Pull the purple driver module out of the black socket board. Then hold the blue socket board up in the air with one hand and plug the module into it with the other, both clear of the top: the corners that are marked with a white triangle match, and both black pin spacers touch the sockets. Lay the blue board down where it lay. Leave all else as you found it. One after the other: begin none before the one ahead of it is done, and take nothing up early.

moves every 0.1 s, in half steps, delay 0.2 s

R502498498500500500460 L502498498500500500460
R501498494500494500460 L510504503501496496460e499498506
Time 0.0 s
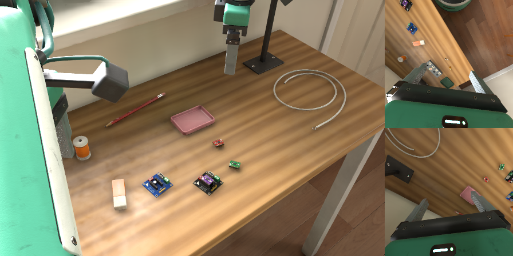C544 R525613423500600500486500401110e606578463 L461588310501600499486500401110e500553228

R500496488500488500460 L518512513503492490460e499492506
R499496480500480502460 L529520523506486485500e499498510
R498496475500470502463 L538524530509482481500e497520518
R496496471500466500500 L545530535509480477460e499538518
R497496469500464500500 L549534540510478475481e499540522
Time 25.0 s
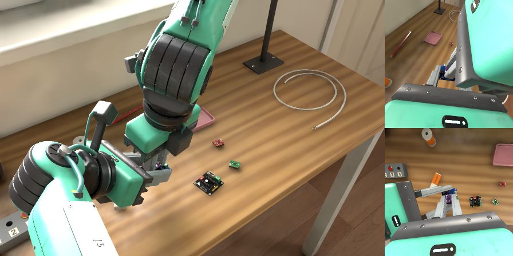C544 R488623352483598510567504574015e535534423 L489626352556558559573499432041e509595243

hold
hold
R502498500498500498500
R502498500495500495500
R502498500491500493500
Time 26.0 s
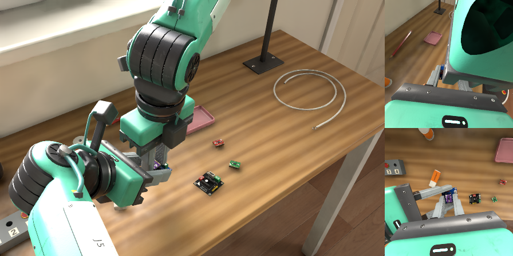C544 R488623352494600499567505574021e537538427 L489626352556558559573499432041e509595243

hold
R502498498500500500500
R502498498500500500480
hold
L502498498
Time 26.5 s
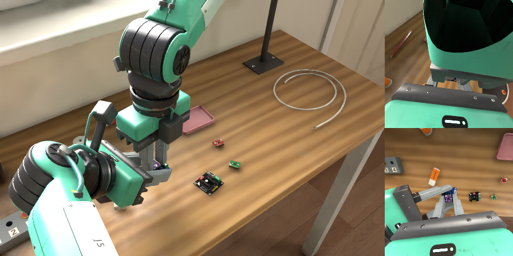C544 R488623352497600495567506574018e538539428 L489626352556558559573499432041e509595243

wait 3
R502506500
R502514500e495504493
R502520500500500500500
R500520498
R500522500500500500500
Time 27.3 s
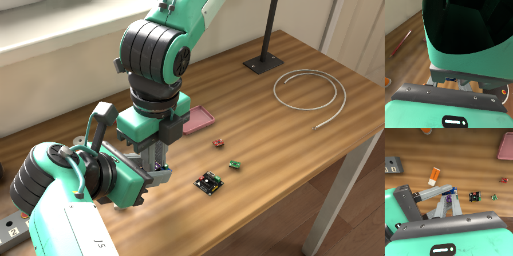C544 R488624352497600495567506574015e537539427 L489627352556558559573499432041e509596243

R502522500
R502520500
R502516500
R502506500
R502496500
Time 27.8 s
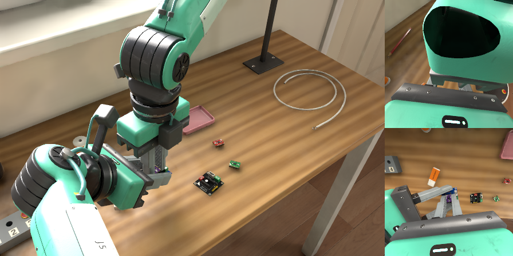C544 R488626352497600494567507574015e537540427 L489628352555559559573499432041e510596243

R502490500
R502486500502500500500
hold
hold
R502496498
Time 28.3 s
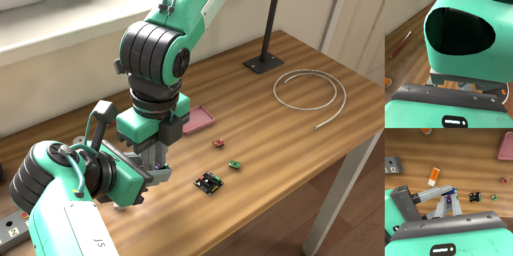C544 R488623352497600495567506574015e537539427 L489625352556558560573500432041e509595242

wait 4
R502494500
hold
hold
hold
R502498498 L500502498500500500510
R502500498 L501502496500500500506
L501496496
L501490496
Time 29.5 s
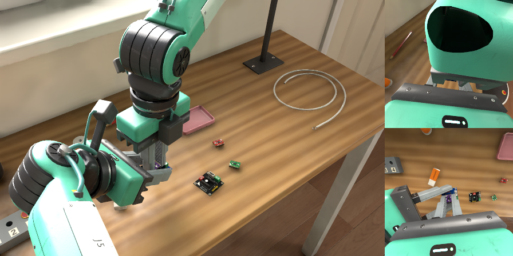C544 R488623352497600495567506574015e538539428 L488625352556557560573500432048e509595242

hold
hold
L502498500500500500483
hold
hold
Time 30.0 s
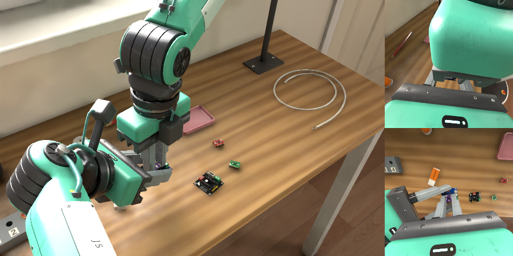C544 R488624352497600495567506574015e538539428 L488624352556557560573499432041e509595242

hold
R500498498500500500511
hold
L502498498
hold
R504496501
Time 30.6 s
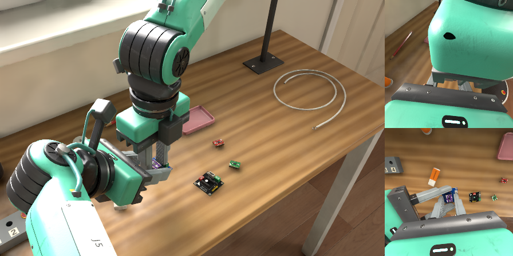C544 R488624352497600495567506574026e537539428 L488624352556557560573499432041e509595242

R506478503
R511458510502500498500 L502498500502502500500
R521448521e521470521 L504504515504506499500
R530448531e531472533 L504516527507508495500
R529458533e532478531 L505540523507506495500
R524470526 L502562512504504499500
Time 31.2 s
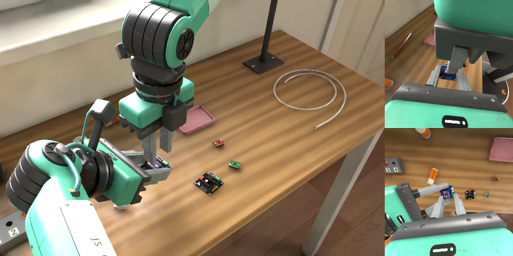C544 R491615355497600496567505574026e543533433 L488625354559555559571500429041e510595247

R514482512 L502562502
L500550498
L502534498
L502518498
L500508498
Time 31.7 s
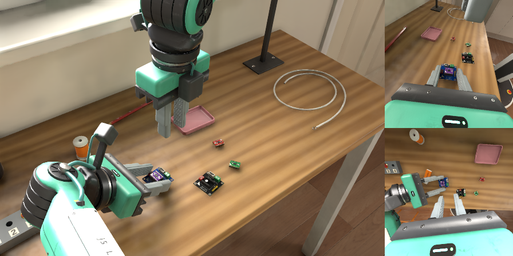C544 R495609360498600496567505574026e546531436 L489640357561552559569501428041e513601253

hold
hold
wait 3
R500500498
hold
hold
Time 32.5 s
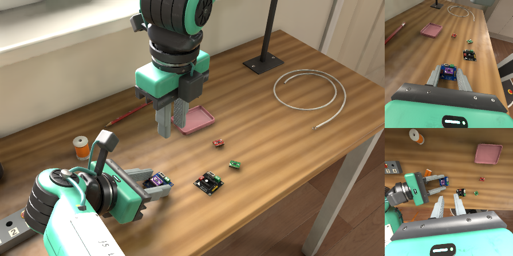C544 R495610360498600496567505574026e546531436 L489642357562552559569501428041e513601253

hold
L502500498500500502513
hold
hold
hold
L503492496500500500510
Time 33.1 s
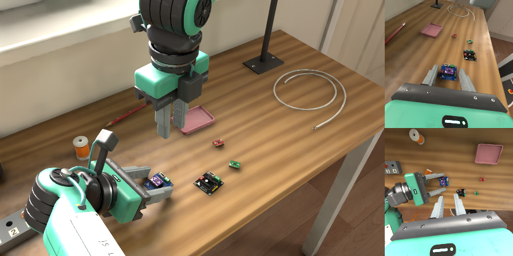C544 R495610360498600496567505574026e546531436 L488642357561553559569501428054e513601253

L503476496
L497456493
L492444489
L486440484
L483442479
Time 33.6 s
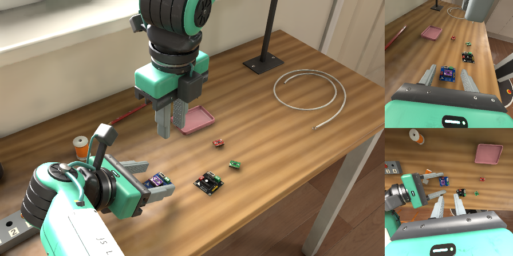C544 R495610360498600496567505574026e546531436 L488635356561553559569501428064e511598251

L481450479
L486462484
L495476491
L499488496
hold
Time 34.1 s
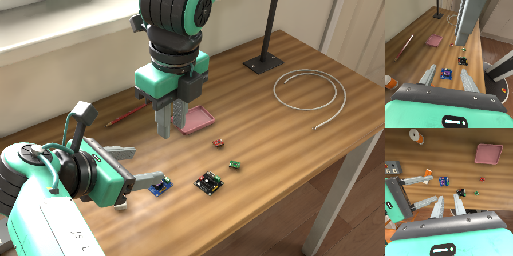C544 R495610360498600496567505574026e546531436 L483623352561553559569501428064e508593248

hold
hold
hold
hold
hold
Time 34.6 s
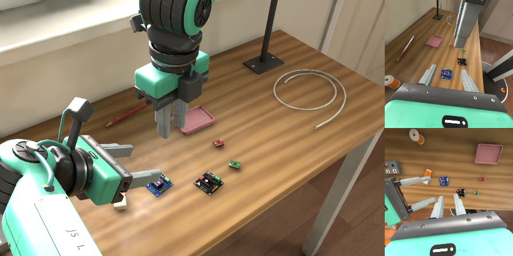C544 R495610360498600496567505574026e546531436 L483622352561553559569501427064e508593248

hold
hold
hold
hold
hold
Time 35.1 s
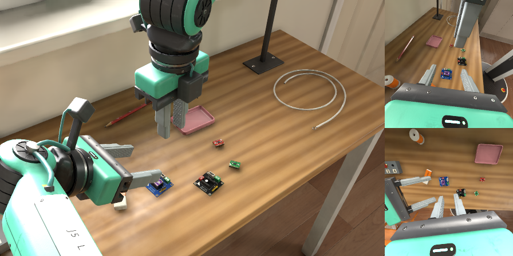C544 R495610360498600496567505574026e546531436 L483622352561553559569501427064e508593248

done
